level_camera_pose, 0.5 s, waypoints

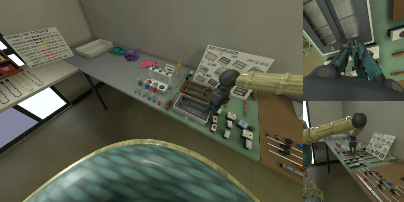R 395 544 373, 5 99 -12, 92 0 39, 15. Base. Camera 602, 0 77 63, 100 0 0
R599636343505599488592500539015 B500500500

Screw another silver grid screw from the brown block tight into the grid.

R600636344508599489583500556015
